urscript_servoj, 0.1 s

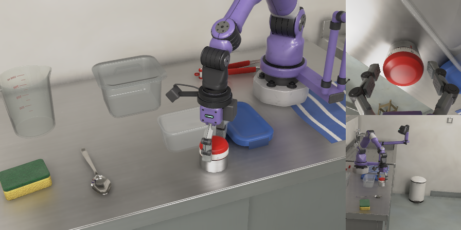R joints -37 35 91 0 54 79, 295 222 45, 0 0 -100, -67 -75 0, 76. Camera 605 927 607, -26 -81 -53, -94 33 -4
servoj([-0.6500, 0.6177, 1.5882, 0.0086, 0.9369, 1.3720])
rq_move(20)

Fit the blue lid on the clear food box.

servoj([-0.6514, 0.5594, 1.5767, 0.0096, 1.0066, 1.3635])
rq_move(89)
